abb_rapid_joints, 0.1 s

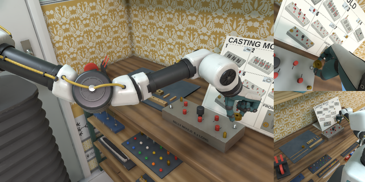R joints 38 51 52 45 -59 -9, 504 -691 92, 4 -1 -100, 93 -37 4, 13, tips 15 28 124, 15 67 125, 6 44 65, -10 41 59, -21 41 53. Torso joints 332. Base. Camera -99 -854 522, 63 61 -48, 65 -75 -10
MoveAbsJ [38.3,51.4,51.8,45.3,-59.3,-8.7], vmax, fine, tool0;
g_MoveTo 12.8;
Set_thumb [14.6,27.8,124.0];
Set_index [14.8,67.3,125.4];
Set_middle [6.3,43.9,65.2];
Set_ring [-9.8,40.9,58.6];
Set_little [-21.4,40.7,53.0];
Set_torso [331.8];
Set_base [0.0,0.0,0.0];

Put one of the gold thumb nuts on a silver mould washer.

MoveAbsJ [37.8,51.5,52.5,45.4,-59.4,-8.3], vmax, fine, tool0;
g_MoveTo 0.0;
Set_thumb [15.0,34.6,123.2];
Set_index [15.6,60.9,124.1];
Set_middle [6.2,44.0,65.1];
Set_ring [-9.9,41.1,58.5];
Set_little [-20.9,39.9,53.5];
Set_base [0.1,0.0,0.0];
